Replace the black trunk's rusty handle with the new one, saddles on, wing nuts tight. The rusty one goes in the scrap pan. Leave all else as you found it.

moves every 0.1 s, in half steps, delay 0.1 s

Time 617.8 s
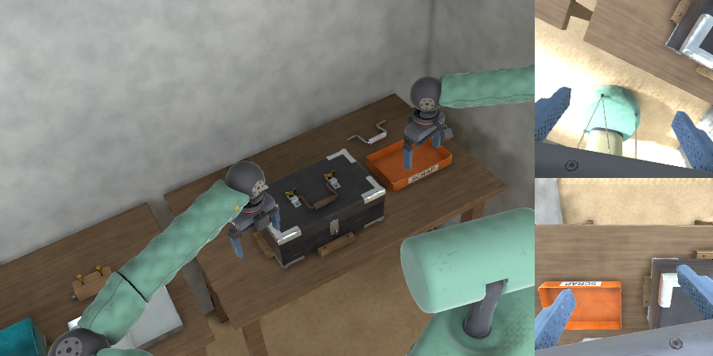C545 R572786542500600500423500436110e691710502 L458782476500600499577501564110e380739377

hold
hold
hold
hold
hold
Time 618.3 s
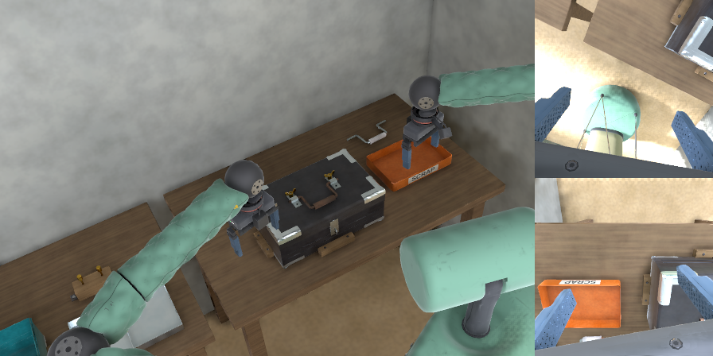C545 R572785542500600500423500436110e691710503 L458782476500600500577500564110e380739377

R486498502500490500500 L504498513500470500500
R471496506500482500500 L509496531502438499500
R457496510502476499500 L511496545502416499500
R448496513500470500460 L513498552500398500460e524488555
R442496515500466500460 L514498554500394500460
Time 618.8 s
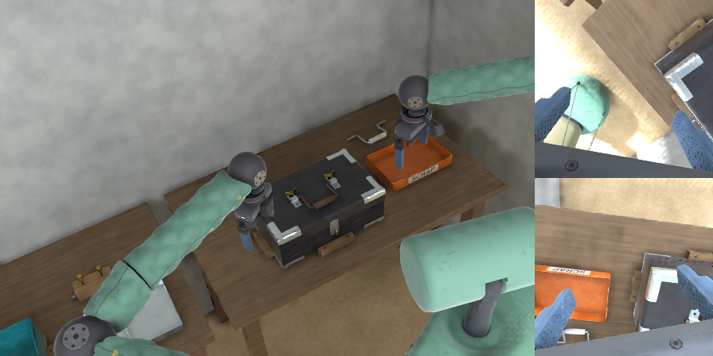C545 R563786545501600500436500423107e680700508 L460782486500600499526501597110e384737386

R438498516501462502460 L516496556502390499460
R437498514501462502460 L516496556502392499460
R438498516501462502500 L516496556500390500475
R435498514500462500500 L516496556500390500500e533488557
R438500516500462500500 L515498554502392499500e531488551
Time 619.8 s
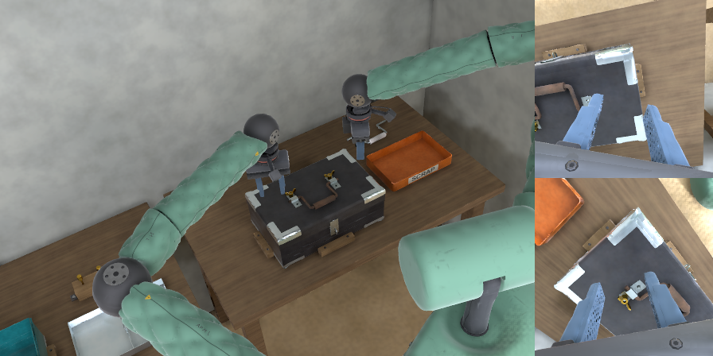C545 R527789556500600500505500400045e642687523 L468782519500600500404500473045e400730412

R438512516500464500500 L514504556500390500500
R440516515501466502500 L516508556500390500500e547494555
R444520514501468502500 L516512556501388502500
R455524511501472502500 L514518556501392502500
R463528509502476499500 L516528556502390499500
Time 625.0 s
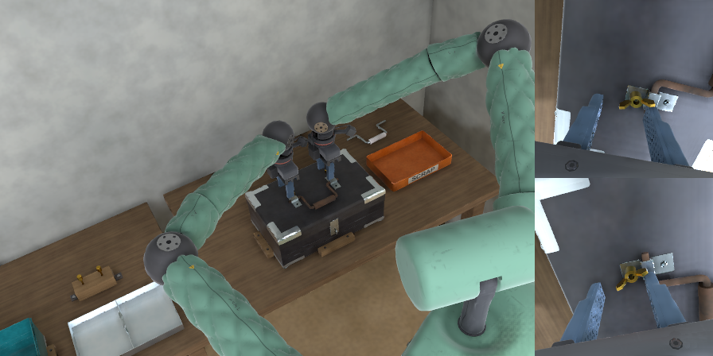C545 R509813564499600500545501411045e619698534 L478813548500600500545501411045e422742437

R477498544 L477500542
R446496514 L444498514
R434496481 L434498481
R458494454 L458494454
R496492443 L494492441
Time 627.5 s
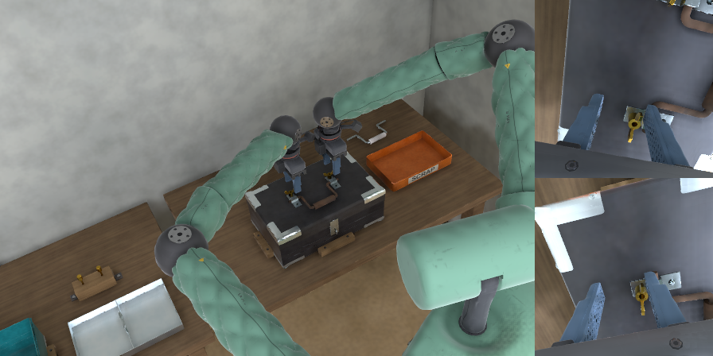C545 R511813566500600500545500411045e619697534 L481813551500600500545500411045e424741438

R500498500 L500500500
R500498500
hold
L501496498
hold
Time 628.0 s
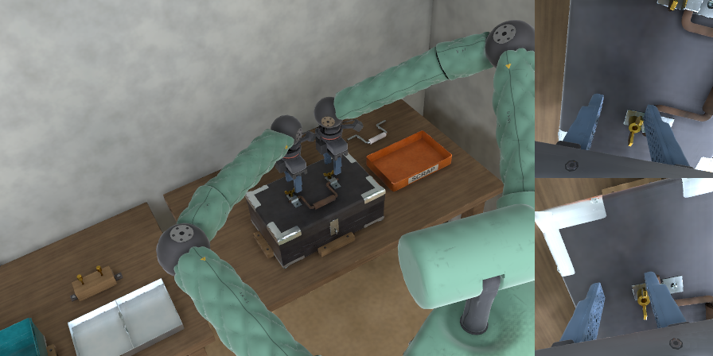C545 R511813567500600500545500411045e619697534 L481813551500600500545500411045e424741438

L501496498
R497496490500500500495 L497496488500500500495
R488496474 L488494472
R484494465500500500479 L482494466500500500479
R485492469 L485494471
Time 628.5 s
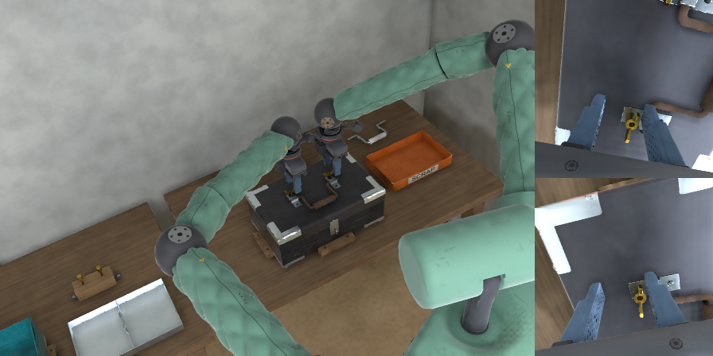C545 R510813564500600500545500411033e618696534 L479813548500600500545500411030e420740435

R492494479 L493496481
hold
L501498498
hold
R499496496502500499476 L499496496500500500476
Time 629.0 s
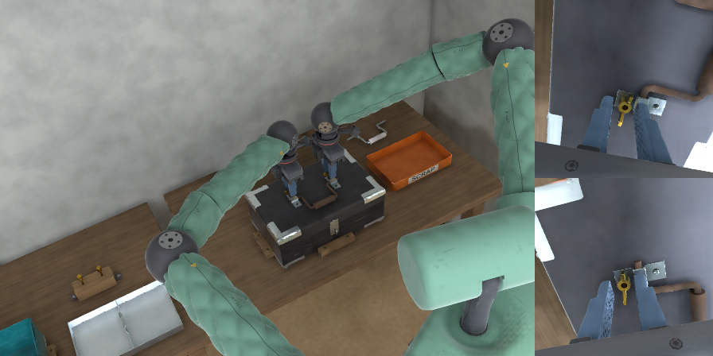C545 R509813561500600500545500411024e617696533 L478813545500600500545500411024e419740434

hold
hold
hold
hold
L499498498
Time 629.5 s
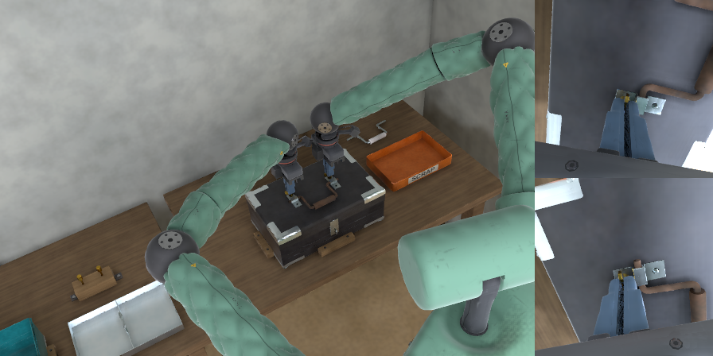C545 R508813560500600500545500411003e617695533 L478813545500600500545500411003e419740434

R501494498 L499494498
R499488498 L499488498
R499482498 L499482498
R501480498 L499480498
R501484498500500500500 L499484498
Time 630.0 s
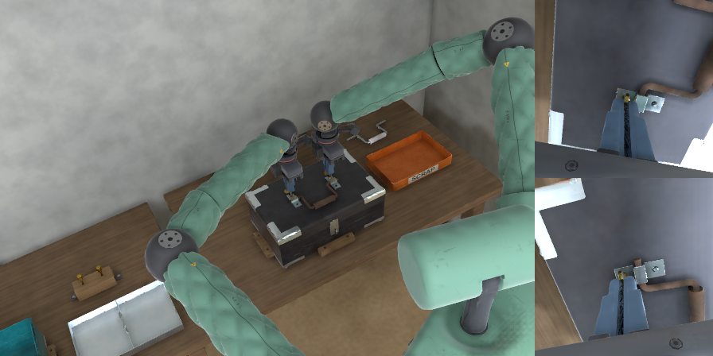C545 R509811561500600500545500411003e618694533 L478810545500600500545500411003e419739434

R499490496 L501490496
R499494496
hold
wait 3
R498494494 L498494494
hold
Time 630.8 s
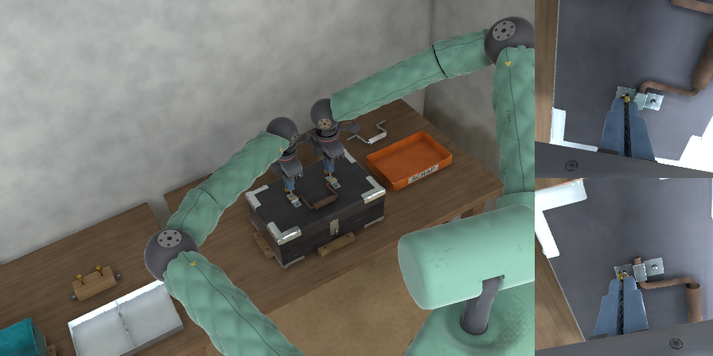C545 R508810560500600500545500411003e618694533 L478810545500600500545500411003e418738433

hold
hold
R500496515 L490498507
R499498532 L474498520
R496500545 L465500529
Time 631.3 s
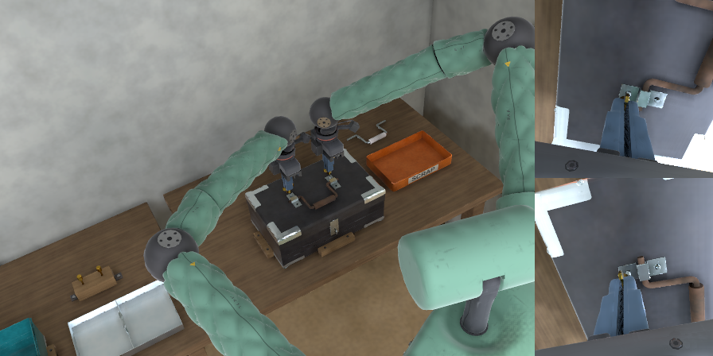C545 R508809564500600500545500411003e617695533 L475809547500600500545500411003e419739434

R494504552 L461504532
R496510543 L466512526
R497514526 L478516517502500501500
R499514511 L491512505
R500508500 L498506499
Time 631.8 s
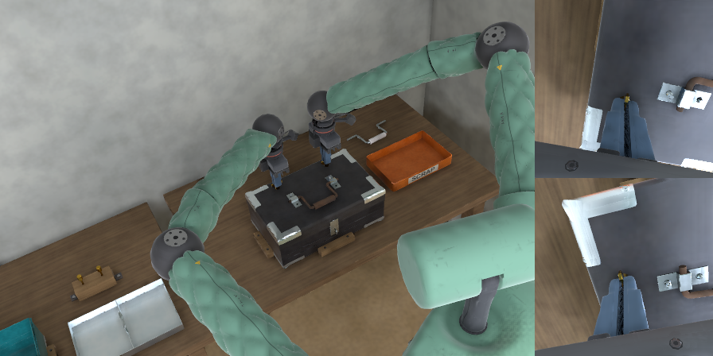C545 R507814574500600500545500411003e614699535 L468813554500600500545500411003e421742436

R501502496 L499502496
R501498496500500500527 L501500496500500500527
hold
hold
hold
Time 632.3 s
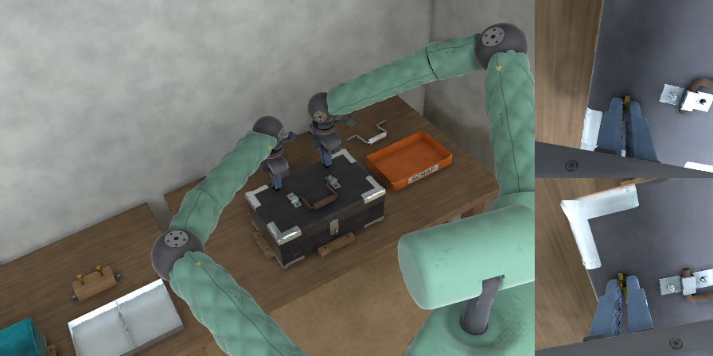C545 R507814574500600500545500411029e614699535 L468814554500600500545500411028e421742436

hold
hold
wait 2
R501478487 L505478490
R505462474500500500540 L515462481500500500540
R508466450500500500540 L531466462500500500540
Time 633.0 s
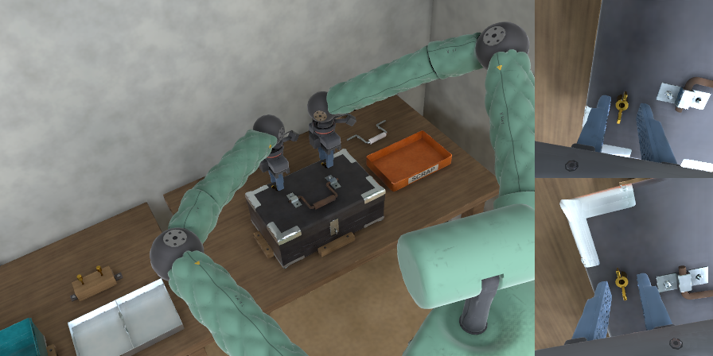C545 R507811572500600500545500411031e616697534 L469811552500600500545500411030e420740435

R512484432500500500540 L545484447500500500540
R510494435500500500523 L541496449500500500534
R510500449 L533500461
R507504465 L522504475499500498500
R504506478 L514506483
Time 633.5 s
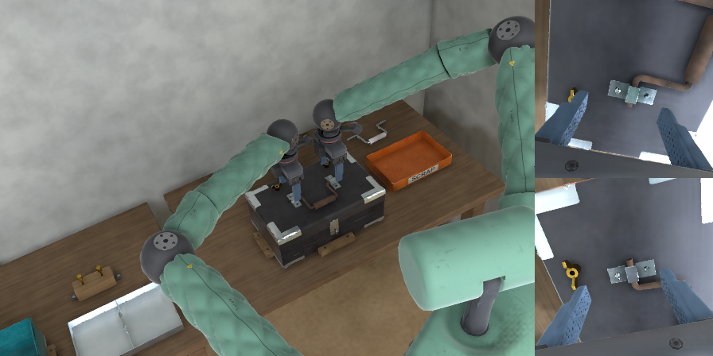C545 R510809557500600500545500411076e620694532 L479810541500600500545500411076e416738432

R501504489 L505504490
R500498494
hold
hold
R501506498 L501506498
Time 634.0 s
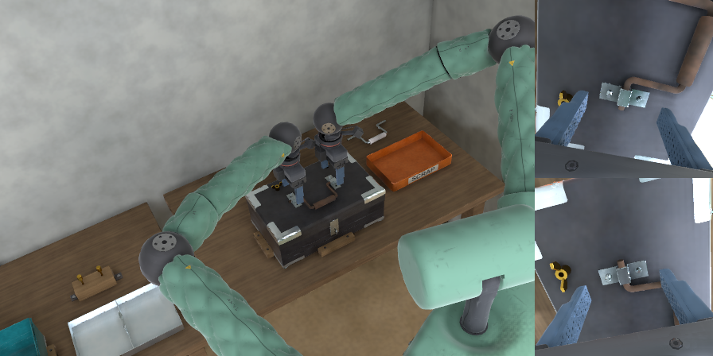C545 R510810556500600500545500411076e620694532 L480810541500600500545500411076e416739431

R501518498 L501516498
R499522498 L499522498
R499520498502500499500 L499520498
R499518496 L499520496
R499516496 L501516496
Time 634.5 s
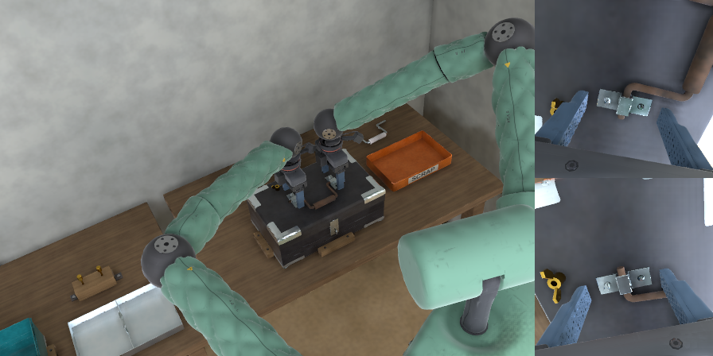C545 R510817556500600500545500411076e618696533 L480817541500600500545500411076e416742432

R501510496 L501510496
R501504498 L499504498
L499500498
hold
R499498498500500500460 L501498496500500500460
R499498498500500500460 L499498496500500500460
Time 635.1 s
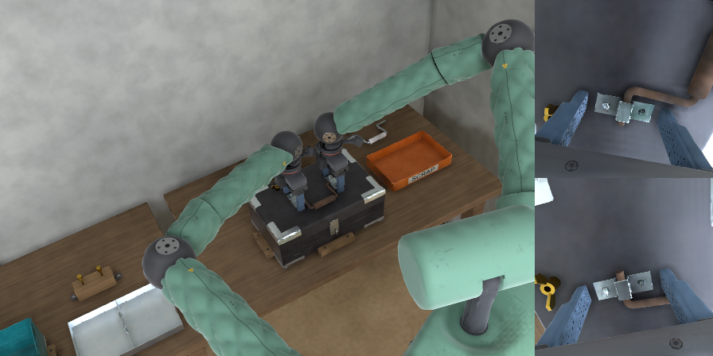C545 R510818556500600500545500411075e617697534 L480818541500600500545500411076e416743432

R501498496500500500460 L499498498500500500460
R501498496500500500460 L499498498500500500490
R499498498500500500490 L501498496500500500490
R499498498500500500490 L499498496500500500490
R499498496500500500490
L499498498
hold
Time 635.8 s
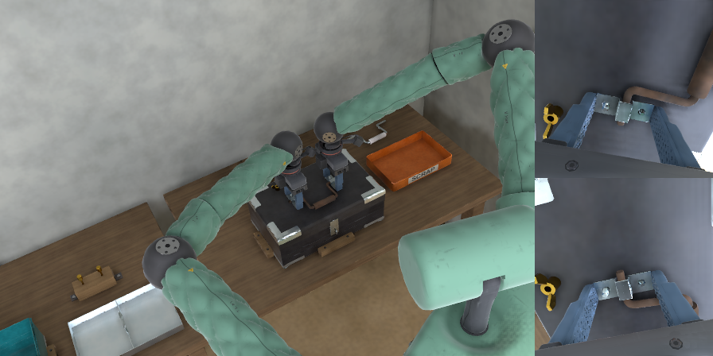C545 R510818556500600500545500411059e617697534 L480818541500600500545500411060e416743432

R501498498
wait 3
R501476498 L501482496
R509458502 L496468495
R535464515 L479466485
R562484526 L460476476
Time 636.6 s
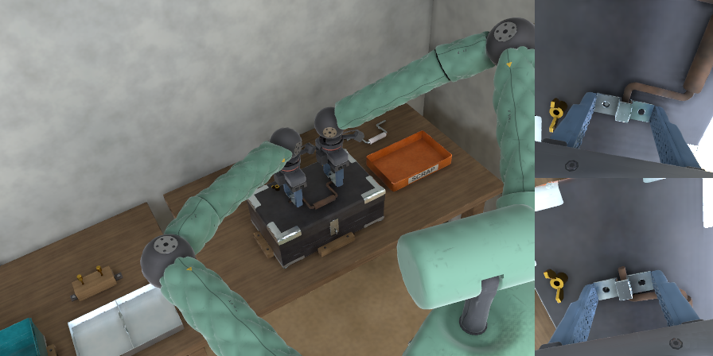C545 R514813558500600500545500411059e623695532 L478814540500600500545500411060e415741431

R552508522e531530506 L452486472
R529526513e503532512 L453494474
R510526505e485524513 L456498477
R502514499e482518511 L465498481
R501504496 L477496484
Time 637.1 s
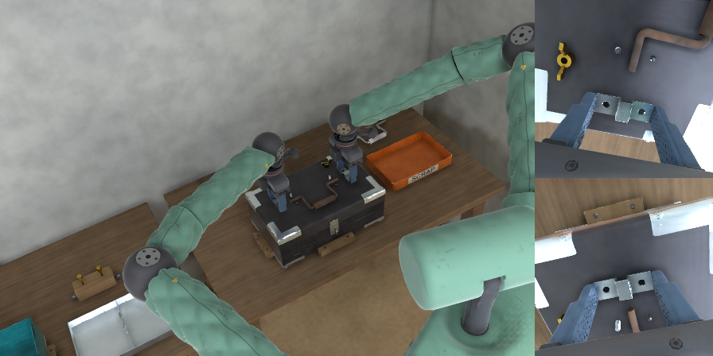C545 R521818562500600500545500411059e629699533 L466813534500600500545500411060e407740422

R503498495502500499517 L486494487
L494494493
R499498498 L499496496
hold
hold
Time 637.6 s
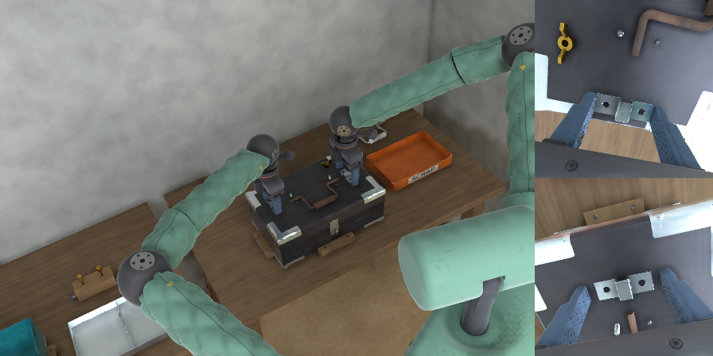C545 R522818562500600500545500411076e629699533 L464812533500600500545500411060e406740421

hold
hold
hold
R495472491
R488448479
R467448451
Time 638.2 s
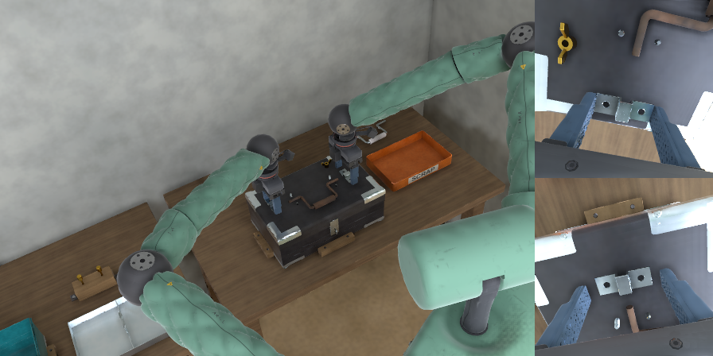C545 R520813560500600500545500411076e629697532 L464813533500600500545500411060e406740421

R451468423500500500466
R440484415
R444494420
R453498430
R464500446
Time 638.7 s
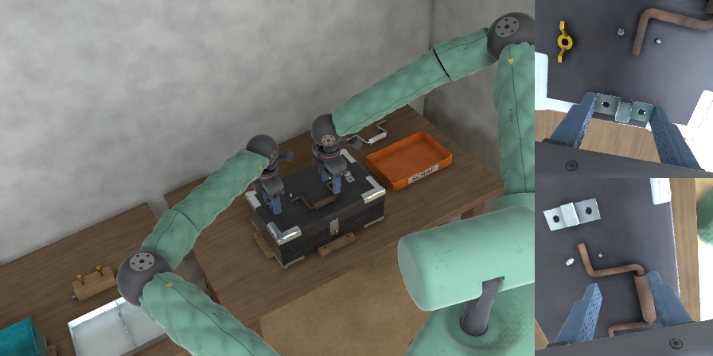C545 R506809540500600501545500411042e616690531 L464813533500600500545500411060e406740421

R476498461
R484498473
R492498486
hold
hold
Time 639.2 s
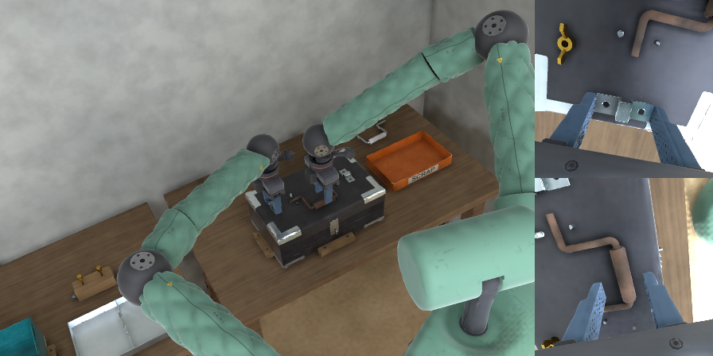C545 R502810534500600500545500411042e611688531 L464813533500600500545500411060e406739421

hold
R501508498
R501518498
R499522498
R499522498
R499520498
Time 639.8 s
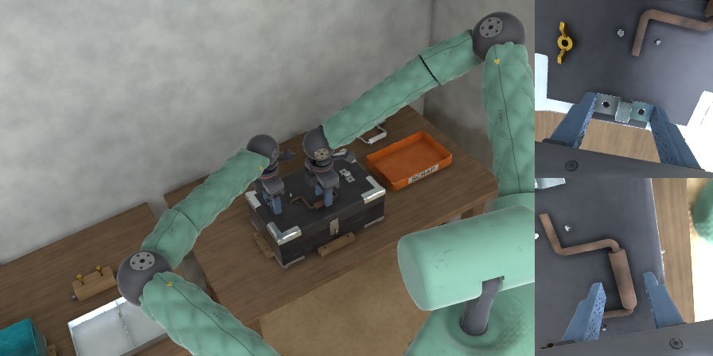C545 R502814535500600500545500411042e609690532 L464813533500600500545500411060e406740421

R501514498
R501506496
hold
hold
R499496498500500500460
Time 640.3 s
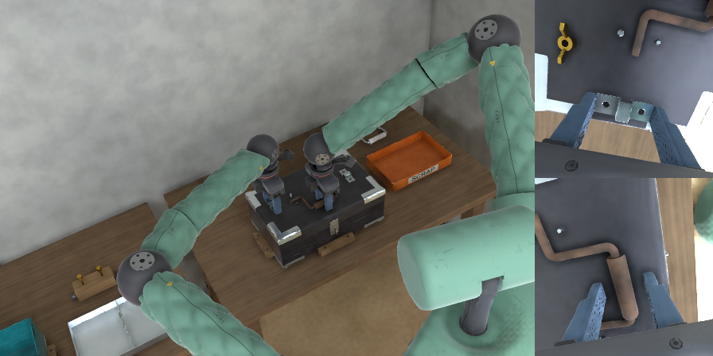C545 R502818534500600500545500411042e608691532 L464813533500600500545500411060e406739421

R499496498500500500460
R501496498500500500460
R501496498500500500474
hold
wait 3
R504476499
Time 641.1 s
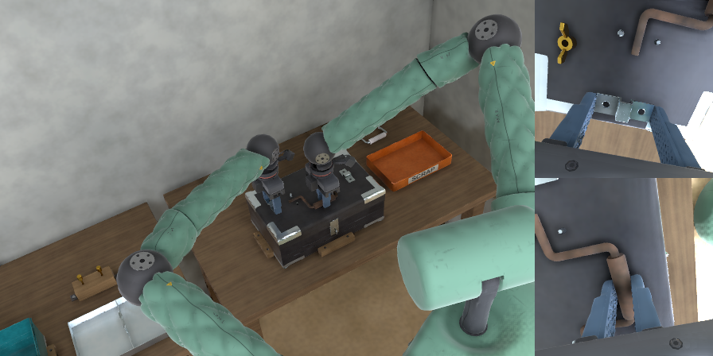C545 R502817535500600500545500411017e608691532 L464813533500600500545500411060e406739421

R512454505
R536452525
R563462546
R580474560
R583484564
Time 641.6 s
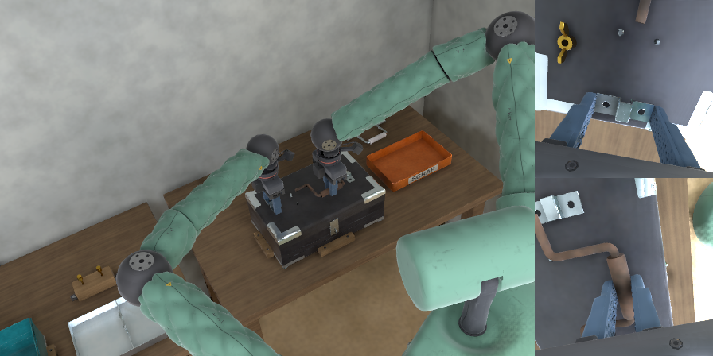C545 R512809542500600500545500411017e626691530 L464812532500600500545500411060e406739421

R583488566
R583492564 L497498497
R583492564e565538496
R585492563e561540495
R585496563e554538493
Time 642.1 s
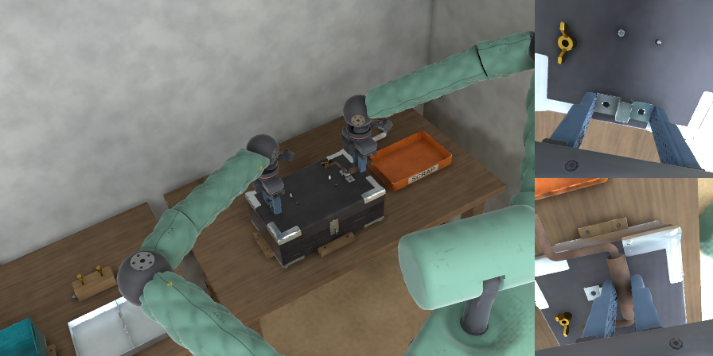C545 R536807561500600500545500411017e649700526 L464813533500600500545500411060e406740421

R585500563
R585502565
R583508564
R583516564
R582526562
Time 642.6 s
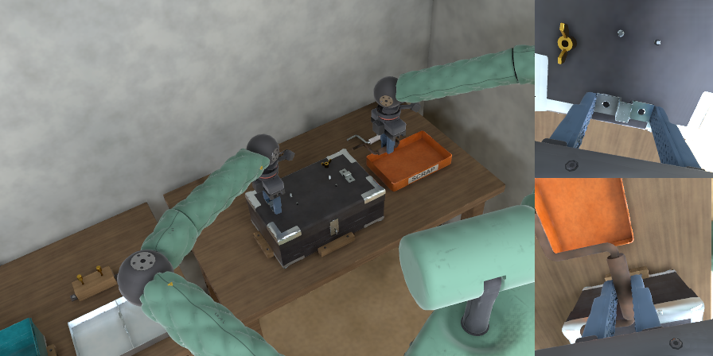C545 R559809580500600500545500411017e665710522 L464813533500600500545500411060e406740421

R577538559
R569550553
R558564542
R542570530
R526568518
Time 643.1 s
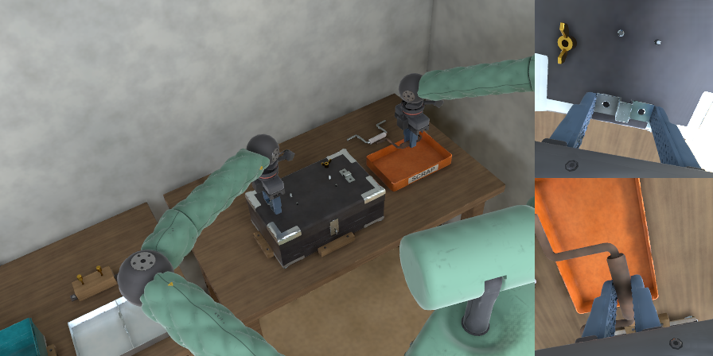C545 R578824594500600499545499411017e670719522 L464813533500600500545500411060e405740421

R515556508
R506540500
R503526497
R501510498
hold
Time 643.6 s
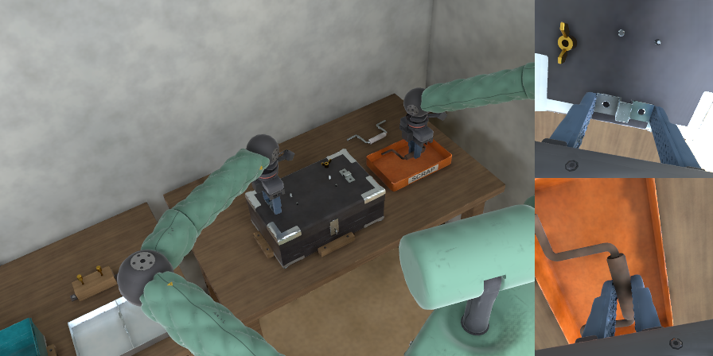C545 R581838597500600500545500411017e667721524 L464813533500600500545500411060e405740421

hold
hold
R500520494
R500544494
R499552496
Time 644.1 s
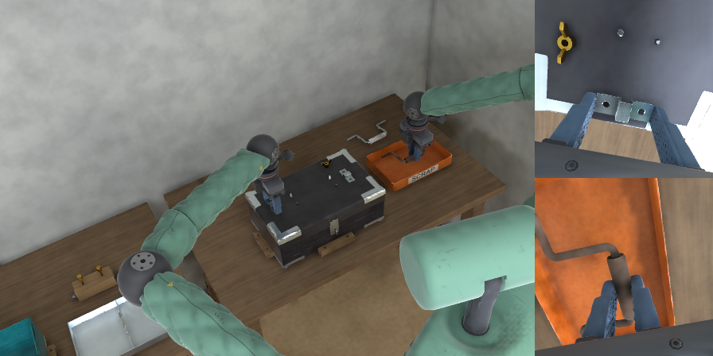C545 R581843596500600500545500411017e665722526 L464813532500600500545500411060e405740421

R499548496e453508526
R501532496e453498524
R501514498e458496520
R501502498e469500515
R503500495500500500525
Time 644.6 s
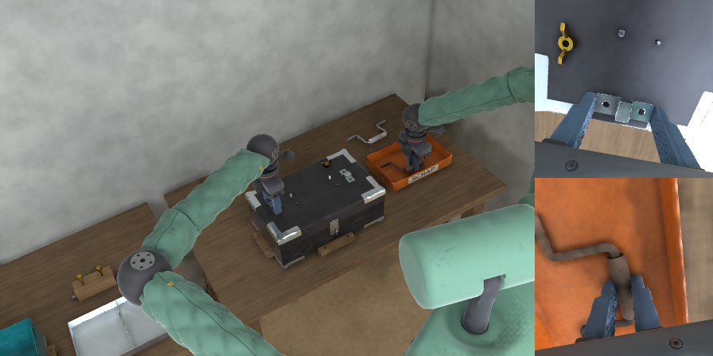C545 R580851597500600500545500411017e659721529 L464813532500600500545500411060e405740421

hold
hold
R499498498
hold
hold
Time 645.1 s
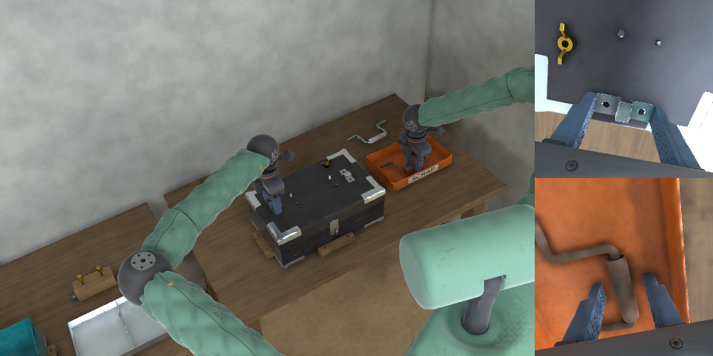C545 R580852597500600500545500411042e659721529 L464813533500600500545500411060e405740421

hold
hold
hold
R501468498
R501438498
R499412498
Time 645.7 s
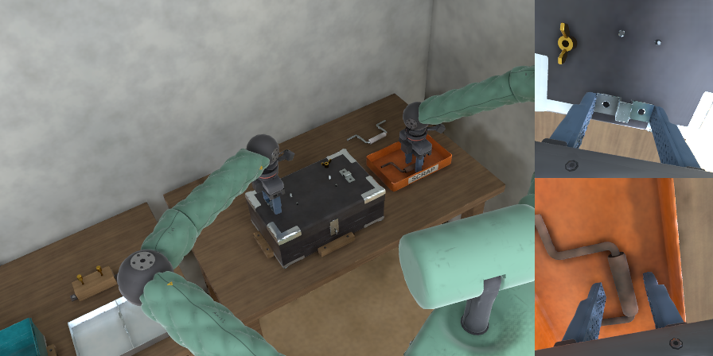C545 R580846597500600500545500411042e662720527 L464813533500600500545500411060e405740421

R495398506
R488392516
R481398528
R470412546
R462428563500498500500
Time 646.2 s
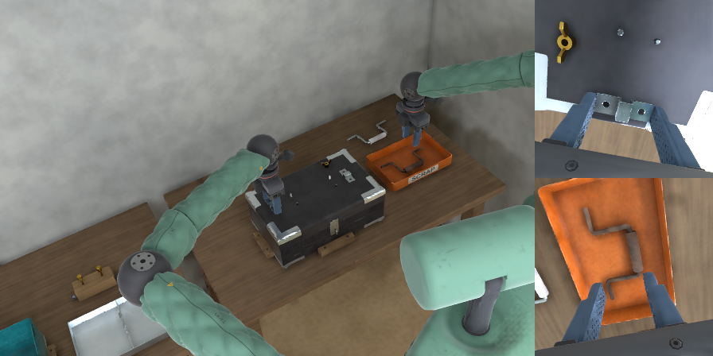C545 R576820604500600500545500411042e662712525 L464813532500600500545500411060e405740421

R453448574500496500500
R448464581
R448480581502498499500
R450490579502496499500
R457494568
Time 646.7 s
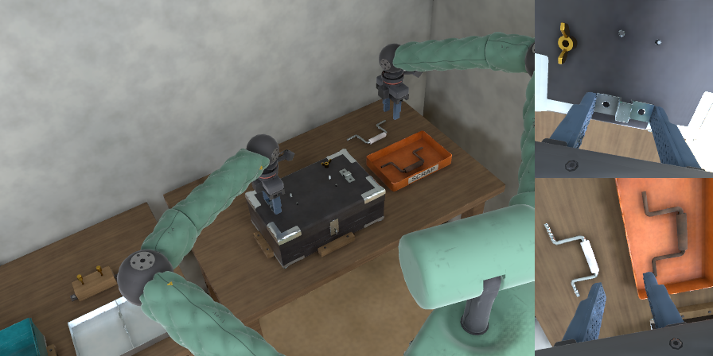C545 R562812626500600499548499412042e638710534 L464813533500600500545500411060e406740421

R464494556
R476496538502498499500
R482496526
R491494513
hold
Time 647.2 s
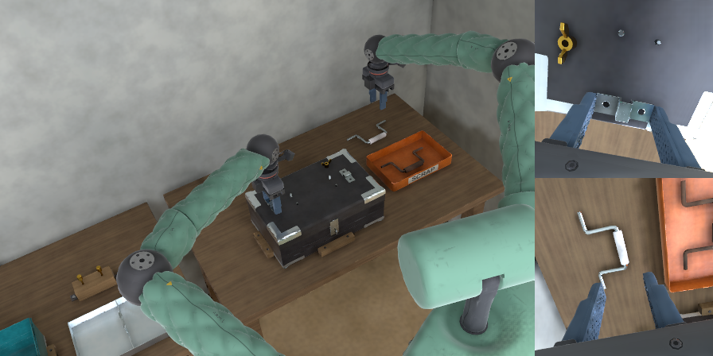C545 R555812637500600499549499413042e625713538 L464813533500600500545500411060e405739421

hold
hold
hold
hold
R501500498
R501504496e471526508 Le510510512
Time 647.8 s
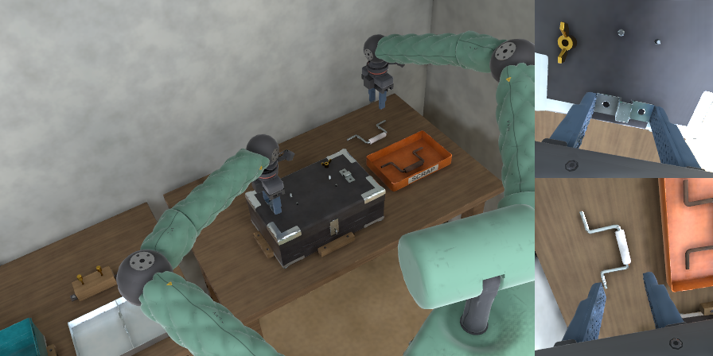C545 R555812638500600500549500413042e625713538 L464813533500600500545500411060e405739421

R501510496e471532508 L501494498e510514512
R501516496e474540510 Le510520512
R501518498e474544510 Le509522510
R501526496e474550510 L499496496e509526510
R501530496e474554510 Le509528510
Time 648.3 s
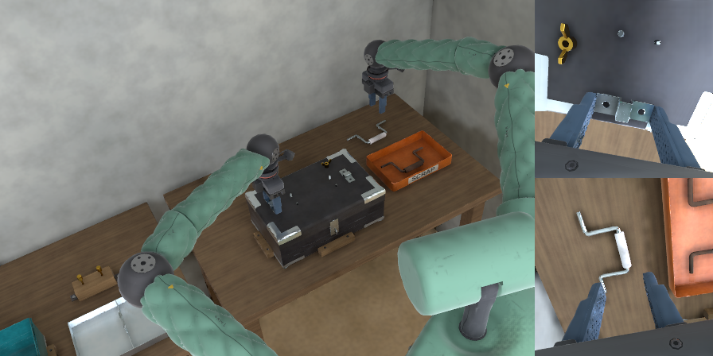C545 R556819637500600500549500413042e625719538 L464813533500600500545500411060e405742420

R501532496e474556510 Le509528510
R501534498e472556510 Le512528511
R501534498e472556510 Le512528511
R501536496e474558510 Le512530511
R499536496e474560510 Le512532511
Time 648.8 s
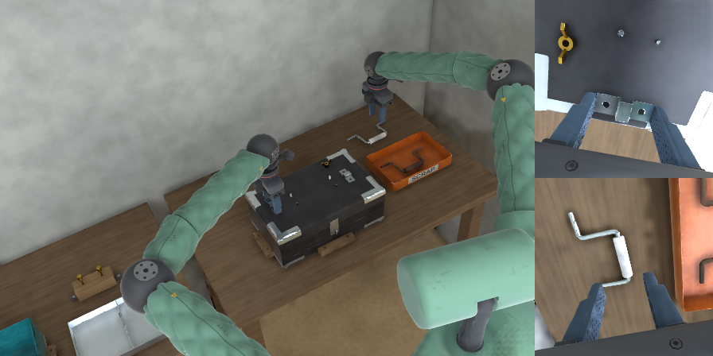C545 R556830637500600500549500413042e625730538 L464812533500600500545500411060e406747420

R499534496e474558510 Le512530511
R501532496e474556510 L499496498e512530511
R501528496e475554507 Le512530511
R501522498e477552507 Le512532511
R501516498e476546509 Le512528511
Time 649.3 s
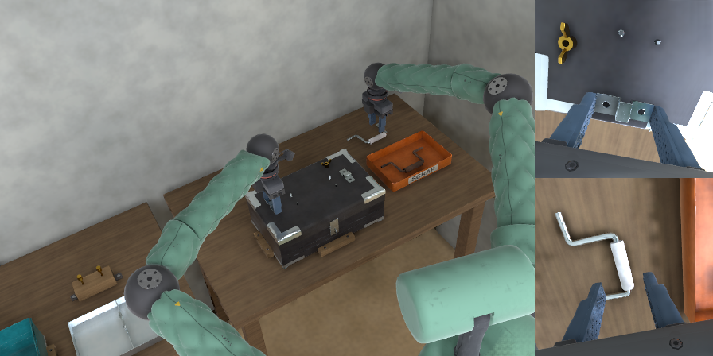C545 R556840637500600500549500413042e625740538 L464813533500600500545500411060e406752419

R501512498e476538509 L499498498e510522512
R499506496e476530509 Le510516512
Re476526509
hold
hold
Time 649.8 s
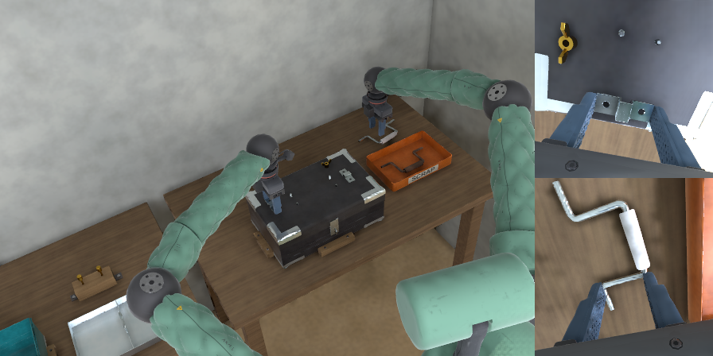C545 R555842637500600500549500413042e625743538 L464813533500600500545500411060e407754419

hold
hold
R524496495500492500500
R548498494501484502500
R563506494501482502500e519516501
R561516495500482500500e502508501
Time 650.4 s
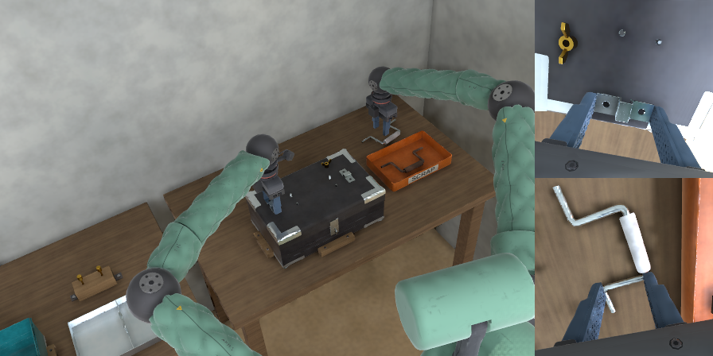C545 R562843637499600500556500417042e632743537 L464813533500600500545500411060e407754419

R538530493499488498500e482516509
R513540496e471530515
R499534496500498500500e469532515
R499520498
R501506496
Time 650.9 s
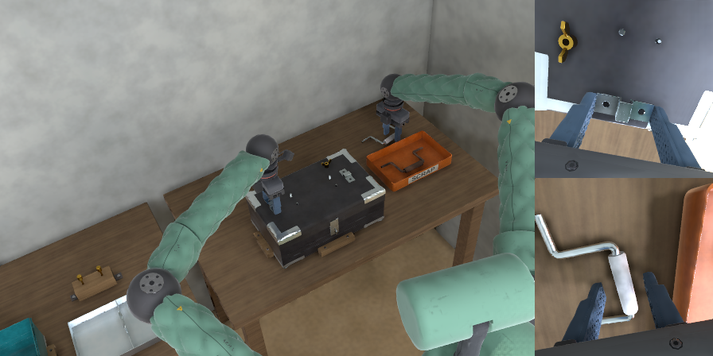C545 R569852637500600500562500422042e632745537 L464813533500600500545500411060e407754419

hold
R501494496
R501496498502500499460
R499496498502500499460
R499494498500500500464
